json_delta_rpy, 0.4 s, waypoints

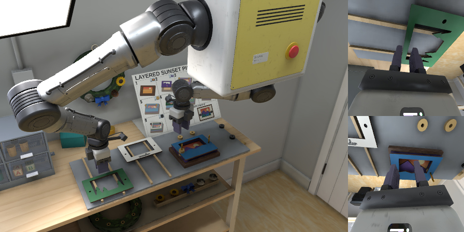R 310 22 117, -1 0 -100, 25 -97 0, 36. L 292 380 65, 1 0 -100, -100 2 -1, 21. Base. Camera -609 592 814, 74 -43 -51, -50 -87 1

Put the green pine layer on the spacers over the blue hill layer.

{"right": {"position": {"x": 64.9, "y": -35.2, "z": -47.8}, "rotation": {"roll": 0.3, "pitch": -0.3, "yaw": -0.5}}, "left": {"position": {"x": 0.0, "y": 0.2, "z": 0.1}}, "base": {"forward": 0.1, "left": 0.1, "turn_left": 0.0}}
